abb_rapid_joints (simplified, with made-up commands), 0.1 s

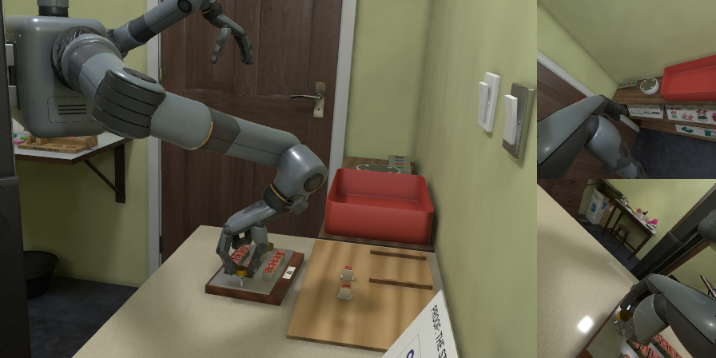R joints -24 81 3 109 104 -99 -134, 269 -477 62, 0 0 -100, -81 59 0, 18, tips 17 31 123, 25 66 124, 6 64 124, -14 43 57. L joints 67 59 -37 116 62 -98 60, 588 148 413, 0 0 -100, -100 0 0, 96, tips 17 13 122, 29 -106 123, 6 -107 125, -18 -107 121. Torso joints 668. Camera -250 -1318 506, 54 80 -26, 83 -55 5
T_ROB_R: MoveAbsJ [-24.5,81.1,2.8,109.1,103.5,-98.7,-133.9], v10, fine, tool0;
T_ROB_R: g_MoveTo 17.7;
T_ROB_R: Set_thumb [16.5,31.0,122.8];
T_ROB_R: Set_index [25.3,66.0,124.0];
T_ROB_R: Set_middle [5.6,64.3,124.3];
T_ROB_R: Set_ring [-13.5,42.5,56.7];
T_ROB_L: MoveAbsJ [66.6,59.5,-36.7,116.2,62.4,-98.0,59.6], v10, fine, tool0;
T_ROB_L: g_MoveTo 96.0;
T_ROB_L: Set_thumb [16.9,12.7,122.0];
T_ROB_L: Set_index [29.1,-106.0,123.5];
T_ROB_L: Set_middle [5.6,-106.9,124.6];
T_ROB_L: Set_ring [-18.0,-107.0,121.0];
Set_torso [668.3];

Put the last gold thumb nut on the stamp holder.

T_ROB_R: MoveAbsJ [-22.6,80.4,0.8,108.1,102.8,-98.9,-134.0], v80, fine, tool0;
T_ROB_R: g_MoveTo 2.9;
T_ROB_R: Set_thumb [16.6,43.0,119.1];
T_ROB_R: Set_index [24.7,62.8,122.7];
T_ROB_R: Set_middle [5.6,55.8,120.6];
T_ROB_R: Set_ring [-13.4,42.6,56.6];
